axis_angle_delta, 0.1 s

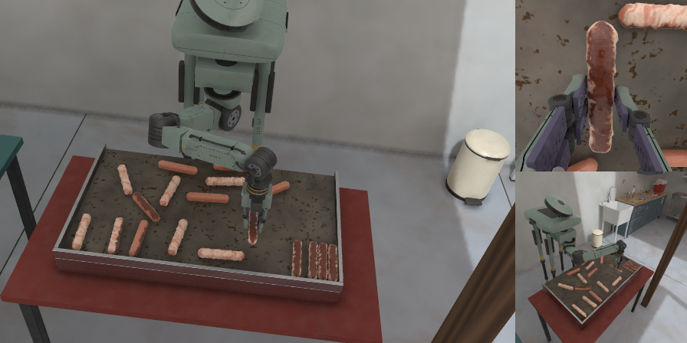R 710 160 82, -1 0 -100, 7 -100 0, 28. Base. Camera 1789 153 1284, -74 0 -68, -8 99 9

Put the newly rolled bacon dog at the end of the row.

position: 2.1 4.7 -0.3; rotation: 0.04 -0.33 -0.94 2.1; gripper: 2.6
base: 0.0 0.0 0.0
